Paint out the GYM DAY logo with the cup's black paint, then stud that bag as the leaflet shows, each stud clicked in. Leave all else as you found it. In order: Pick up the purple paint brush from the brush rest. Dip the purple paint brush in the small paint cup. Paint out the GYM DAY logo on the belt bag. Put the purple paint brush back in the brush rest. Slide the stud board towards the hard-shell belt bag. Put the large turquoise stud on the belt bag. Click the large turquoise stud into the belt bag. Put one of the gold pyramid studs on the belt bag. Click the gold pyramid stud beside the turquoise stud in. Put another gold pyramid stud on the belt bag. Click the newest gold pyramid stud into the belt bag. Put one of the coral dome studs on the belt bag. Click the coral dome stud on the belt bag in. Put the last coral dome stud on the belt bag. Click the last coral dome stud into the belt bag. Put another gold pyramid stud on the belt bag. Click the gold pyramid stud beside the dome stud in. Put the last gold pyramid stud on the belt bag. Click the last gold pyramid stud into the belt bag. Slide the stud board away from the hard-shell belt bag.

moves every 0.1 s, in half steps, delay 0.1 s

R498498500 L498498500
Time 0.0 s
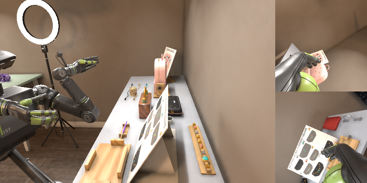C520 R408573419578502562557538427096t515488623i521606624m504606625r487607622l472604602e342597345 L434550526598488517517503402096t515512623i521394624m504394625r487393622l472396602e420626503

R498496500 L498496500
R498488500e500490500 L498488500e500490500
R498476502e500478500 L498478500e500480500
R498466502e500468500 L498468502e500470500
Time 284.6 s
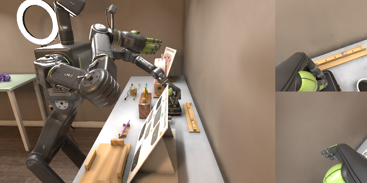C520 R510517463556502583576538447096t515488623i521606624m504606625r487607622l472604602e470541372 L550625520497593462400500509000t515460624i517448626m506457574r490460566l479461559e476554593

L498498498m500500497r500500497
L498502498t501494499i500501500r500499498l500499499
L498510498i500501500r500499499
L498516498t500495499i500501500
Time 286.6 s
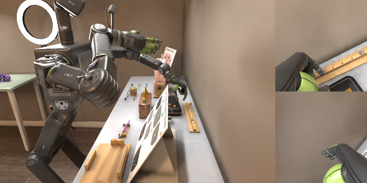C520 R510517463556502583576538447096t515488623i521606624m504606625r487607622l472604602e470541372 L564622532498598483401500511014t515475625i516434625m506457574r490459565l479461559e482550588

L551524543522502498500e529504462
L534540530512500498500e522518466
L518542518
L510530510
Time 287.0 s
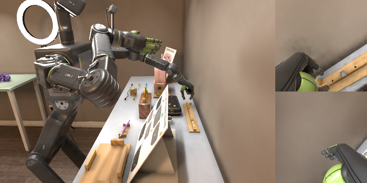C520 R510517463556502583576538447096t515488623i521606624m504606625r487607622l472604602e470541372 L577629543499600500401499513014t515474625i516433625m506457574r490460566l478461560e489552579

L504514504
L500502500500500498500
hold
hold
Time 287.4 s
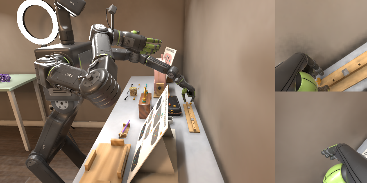C520 R510517463556502583576538447096t515488623i521606624m504606625r487607622l472604602e470541372 L578632544500600500401500514014t515474625i516433625m506457574r490460566l478461560e489554578

Lt500504500i500494500
hold
hold
Li499499500
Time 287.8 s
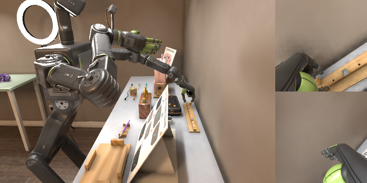C520 R510517463556502583576538447096t515488623i521606624m504606625r487607622l472604602e470541372 L578632544500600500401500514020t515478625i516428625m506457574r490460566l478461560e489554578

L496498500
L498506506
L500516510
L502520510
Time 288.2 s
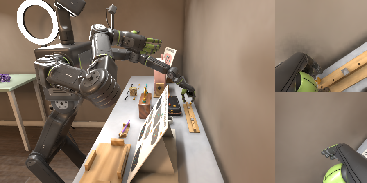C520 R510517463556502583576538447096t515488623i521606624m504606625r487607622l472604602e470541372 L578634545500600500401500513021t515478625i515428625m506457574r490460566l478461560e489555578

L502518508
L500516504
L498514502
hold
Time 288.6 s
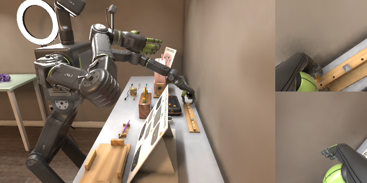C520 R510517463556502583576538447096t515488623i521606624m504606625r487607622l472604602e470541372 L579638547500600500401500514021t515478625i515428625m506457574r490460566l478461560e490558576

hold
L498498500
L498498500
hold
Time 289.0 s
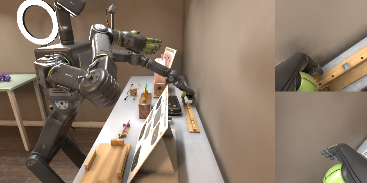C520 R510517463556502583576538447096t515488623i521606624m504606625r487607622l472604602e470541372 L579639547500600500401500514021t515478625i515428625m506457574r490460566l478461560e490558576

hold
hold
L496496504
L496498510
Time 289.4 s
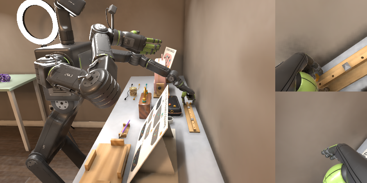C520 R510517463556502583576538447096t515488623i521606624m504606625r487607622l472604602e470541372 L579639547500600500401500514021t515478625i515428625m506457574r490460566l478461560e490558576

L496498512
L494498512
L494496512
L496496510
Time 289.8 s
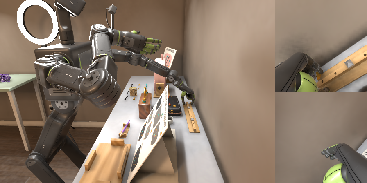C520 R510517463556502583576538447096t515488623i521606624m504606625r487607622l472604602e470541372 L578639550500600500401500513021t515478625i515428625m506457574r490460566l478461560e489558578

L496496510
L496496510
L496490504
L496480498
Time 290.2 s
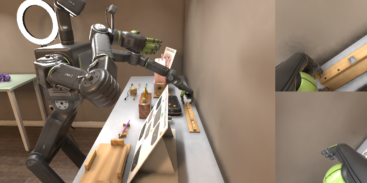C520 R510517463556502583576538447096t515488623i521606624m504606625r487607622l472604602e470541372 L578639552500600500401500513021t515478625i515428625m506457574r490460566l478461560e488558579

L494470490
L492466484
L492468480e502478504
L492472482
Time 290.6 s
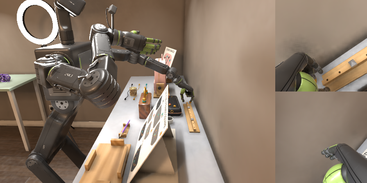C520 R510517463556502583576538447096t515488623i521606624m504606625r487607622l472604602e470541372 L577633550500600500401500513021t515478625i515428625m506457574r490460566l478461560e488554581

L494482488
hold
hold
hold
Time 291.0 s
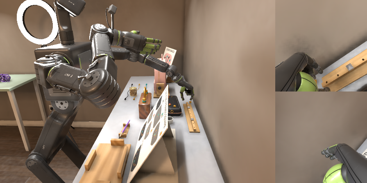C520 R510517463556502583576538447096t515488623i521606624m504606625r487607622l472604602e470541372 L576631548500600500401500513021t515478625i515428625m506457574r490460566l478461560e487553581

Lt500495499i500504499
Lt501485497i502514497m500500498r500499498l500500498
Lt500494499i500504499m500499500r500499500l501500500
Lt501486496i502512497m500500498r500500498l501500499
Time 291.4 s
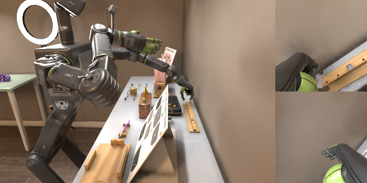C520 R510517463556502583576538447096t515488623i521606624m504606625r487607622l472604602e470541372 L576631548500600500401500513008t515469623i516436624m506457573r490460565l478461559e487553581

L502500506500500498500t500506502i499496502m500500501r500500501l500500501
L512504522500500496500i499495502
L518506534500498496500t499509502l500500501
L521508538500498494500
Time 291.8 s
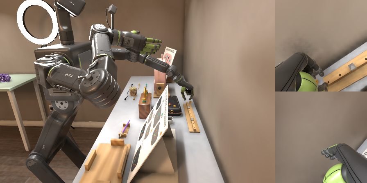C520 R510517463556502583576538447096t515488623i521606624m504606625r487607622l472604602e470541372 L579632551501600500401502513012t515472625i515434625m506457574r490459566l478461559e488554580

L520508536500498494500
L516506532500498496500
L510502520500500496500
hold
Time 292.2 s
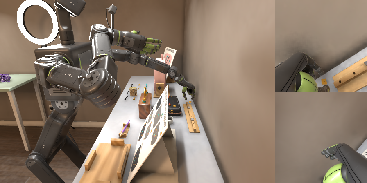C520 R510517463556502583576538447096t515488623i521606624m504606625r487607622l472604602e470541372 L583634559504600499401504512014t515474624i515432625m506456574r490459566l479461560e488557578

hold
hold
hold
hold
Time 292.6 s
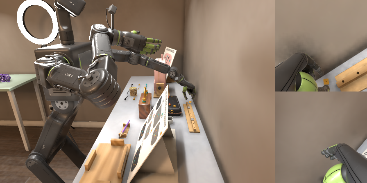C520 R510517463556502583576538447096t515488623i521606624m504606625r487607622l472604602e470541372 L584634559505600499401505512014t515474624i515432625m506456574r490459566l479461560e488558578

Lt500506500i500494500
Lt500516500i500484500
hold
hold
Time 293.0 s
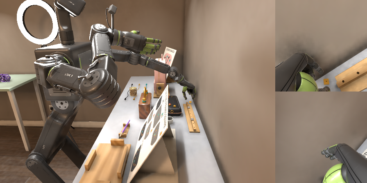C520 R510517463556502583576538447096t515488623i521606624m504606625r487607622l472604602e470541372 L584634559505600499401505512030t515484624i515422626m506456574r490459566l479461560e488558578

hold
hold
L496496500
L488494506496504504500
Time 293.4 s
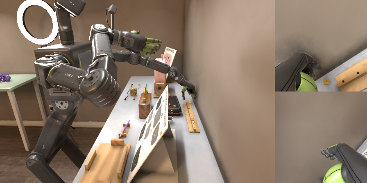C520 R510517463556502583576538447096t515488623i521606624m504606625r487607622l472604602e470541372 L584634559505600499401505512038t515490624i515417625m506456574r490459566l479461560e488557579

L482492512492508508500
L486498514492510508500
L496504508494508506500
L500510500496506504500
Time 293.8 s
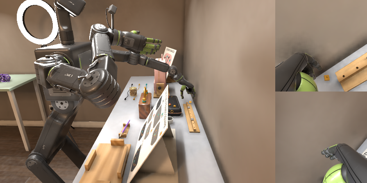C520 R510517463556502583576538447096t515488623i521606624m504606625r487607622l472604602e470541372 L581634562500600495401501517038t515490624i515417625m506456574r490459566l479461560e487559580

L500510496498502500500
L498512498
L498510498
L496508498
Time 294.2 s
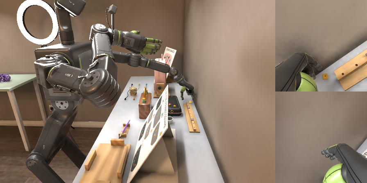C520 R510517463556502583576538447096t515488623i521606624m504606625r487607622l472604602e470541372 L582637562499600493402500519038t515490624i515417625m506456574r490459566l479461560e488562576

L496508500
L498508500
L498510498
L498510498
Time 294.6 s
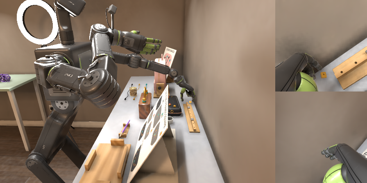C520 R510517463556502583576538447096t515488623i521606624m504606625r487607622l472604602e470541372 L582640562499600493402500519038t515490624i515417625m506456574r490459566l479461560e488564575

L496510498
L496504498
hold
hold
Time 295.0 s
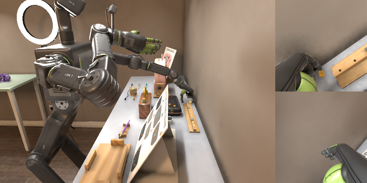C520 R510517463556502583576538447096t515488623i521606624m504606625r487607622l472604602e470541372 L582642562499600493402500519038t515490624i515417625m506456574r490459566l479461560e489565574

L498496498
hold
Lt500487500i500512500
hold
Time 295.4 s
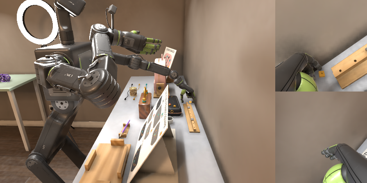C520 R510517463556502583576538447096t515488623i521606624m504606625r487607622l472604602e470541372 L582642562499600493402500519038t515490624i515417625m506456574r490459566l479461560e489565574

Lt500488500i500512500
Lt500497499i500504499
Lt502486497i502516496m500500498r500500498l500500498
Lt503473491i504528490m500500497r500500497l501500497
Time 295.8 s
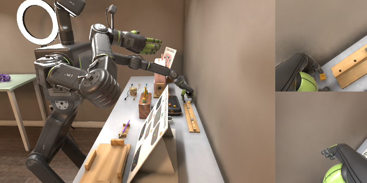C520 R510517463556502583576538447096t515488623i521606624m504606625r487607622l472604602e470541372 L582642562499600493402500519017t515476624i515431625m506457574r490459566l479461560e489565574

Lt500502501i499498501m500500501r500500501l500500501
Lt499501501i499498502m499500500r499500500l501500500
Lt499500501i499498501m500500497r500500497l500499498
Lt499505501i499494501m500500501r500500501l500500501
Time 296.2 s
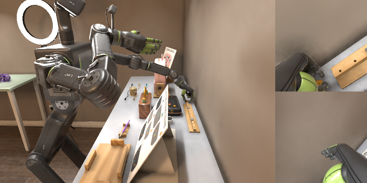C520 R510517463556502583576538447096t515488623i521606624m504606625r487607622l472604602e470541372 L582642562499600493402500519006t515468623i516439624m506456573r490460565l479461558e489565574

L496496498l500500502
L494496498m500500502r500500502l500500502
L494496500m500500501r500500501l500500501
L494496502
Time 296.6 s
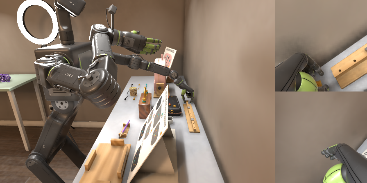C520 R510517463556502583576538447096t515488623i521606624m504606625r487607622l472604602e470541372 L581642562499600493402500519013t515473624i515433625m506456574r490460566l478461559e488565574

L494496500
L494496500
L494496498
L492496498
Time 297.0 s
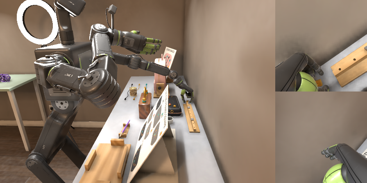C520 R510517463556502583576538447096t515488623i521606624m504606625r487607622l472604602e470541372 L581642563499600493402500519014t515474624i515433625m506457574r490460566l478461560e488565576

hold
L494496500
L494496500
hold
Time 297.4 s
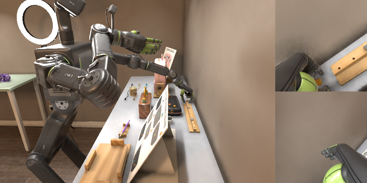C520 R510517463556502583576538447096t515488623i521606624m504606625r487607622l472604602e470541372 L580642563499600493402500519014t515474624i515433625m506457574r490460566l478461560e487565576

hold
hold
Lt501496500i500504500
hold
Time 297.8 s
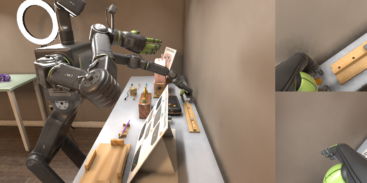C520 R510517463556502583576538447096t515488623i521606624m504606625r487607622l472604602e470541372 L580642563499600493402500519014t515473624i515433625m506457574r490460566l478461560e487565577

Lt500496500i500504500
Lt500497499i500503499
Lt501486496i502514496m500500498r500500498l501500498
Lt500496499i500505499m500500499r500500499l501500499
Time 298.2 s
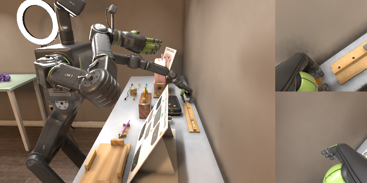C520 R510517463556502583576538447096t515488623i521606624m504606625r487607622l472604602e470541372 L580642563499600493402500519007t515469624i515437625m506457574r490460566l478461560e487565577

Lt501488496i502512496m500500498r500500498l500500498
Lt500503501i500497501m500500501r500500501l500500501
L496494496t501494498i501506498m500500499r500500499l500500499
L496492490t499508503i498491503m500500502r500500501l500500501
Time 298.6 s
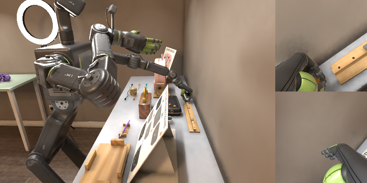C520 R510517463556502583576538447096t515488623i521606624m504606625r487607622l472604602e470541372 L580642563499600493402500519000t516461622i517446623m506457573r490460565l479461559e487564577

L494492490r500500501
L488494490e498488508
L484494496
L480496502i500499500
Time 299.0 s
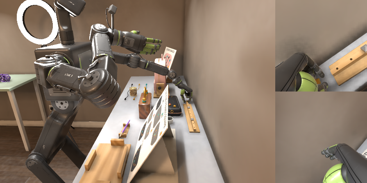C520 R510517463556502583576538447096t515488623i521606624m504606625r487607622l472604602e470541372 L578641561499600493402500519005t515467624i515439625m506457575r490460566l478461559e486562579

L482498506
L490498506
L498496506
L500496508
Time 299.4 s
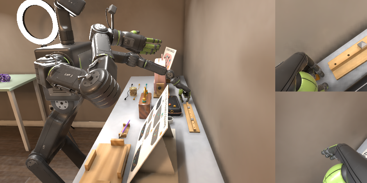C520 R510517463556502583576538447096t515488623i521606624m504606625r487607622l472604602e470541372 L576641563499600493402500519005t515468624i516438625m506456575r490460566l478461559e484562582

L498496510
L498496510
L498496508
hold
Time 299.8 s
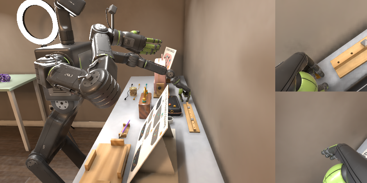C520 R510517463556502583576538447096t515488623i521606624m504606625r487607622l472604602e470541372 L577641565499600493402500519005t515468624i516438625m506456575r490460566l478461559e484562582

hold
hold
hold
hold
